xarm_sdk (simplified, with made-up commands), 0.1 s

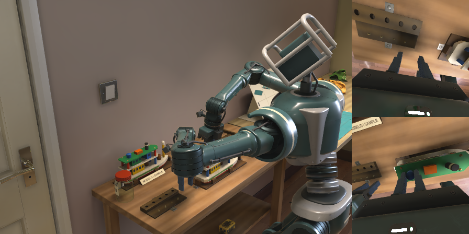R 356 141 141, 18 0 -98, 0 -100 0, 20. L 326 313 71, 1 1 -100, -1 -100 -1, 41. Base. Camera -479 1213 817, 64 -68 -36, -73 -68 -2
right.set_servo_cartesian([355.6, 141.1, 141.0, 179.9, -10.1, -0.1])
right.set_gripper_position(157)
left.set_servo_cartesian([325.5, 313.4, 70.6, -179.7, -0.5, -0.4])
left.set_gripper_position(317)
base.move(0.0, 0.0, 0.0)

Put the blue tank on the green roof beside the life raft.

right.set_servo_cartesian([355.6, 141.0, 129.9, 179.9, -10.1, 0.0])
right.set_gripper_position(0)
left.set_servo_cartesian([325.5, 313.5, 70.5, -179.7, -0.5, -0.4])
base.move(-0.1, 0.0, 0.0)
